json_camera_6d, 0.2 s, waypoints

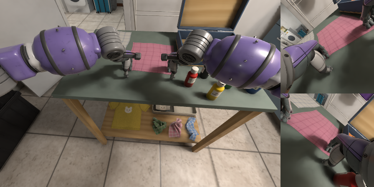R 142 -93 553, 0 61 79, 3 -79 61, 34, tips 15 22 124, 21 70 125, 4 72 125, -12 73 122. L -58 -104 561, 0 62 79, -14 78 -61, 35, tips 15 -22 124, 21 -71 125, 4 -72 125, -13 -73 121. Base. Head 5 52. Camera 394, 0 -62 -79
{"right": {"position": [0.142, -0.093, 0.553], "rotation": [-1.000, -0.023, 0.020, 0.031, -0.789, 0.614], "gripper": 0.034, "thumb": [0.015, 0.022, 0.124], "index": [0.021, 0.070, 0.125], "middle": [0.004, 0.072, 0.125], "ring": [-0.012, 0.073, 0.122]}, "left": {"position": [-0.058, -0.104, 0.561], "rotation": [0.991, 0.105, -0.088, -0.137, 0.781, -0.609], "gripper": 0.035, "thumb": [0.015, -0.022, 0.124], "index": [0.021, -0.071, 0.125], "middle": [0.004, -0.072, 0.125], "ring": [-0.013, -0.073, 0.121]}, "base": [0.000, 0.000, 0.000], "head": [0.088, 0.907]}

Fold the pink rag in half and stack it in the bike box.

{"right": {"position": [0.142, -0.096, 0.549], "rotation": [-1.000, -0.023, 0.020, 0.030, -0.788, 0.615], "gripper": 0.056, "thumb": [0.015, 0.011, 0.124], "index": [0.021, 0.084, 0.125], "middle": [0.004, 0.084, 0.125], "ring": [-0.012, 0.083, 0.122]}, "left": {"position": [-0.058, -0.110, 0.559], "rotation": [0.991, 0.105, -0.088, -0.137, 0.782, -0.609], "gripper": 0.057, "thumb": [0.015, -0.011, 0.124], "index": [0.021, -0.083, 0.125], "middle": [0.004, -0.083, 0.125], "ring": [-0.013, -0.083, 0.121]}, "base": [0.000, 0.001, 0.000], "head": [0.089, 0.907]}
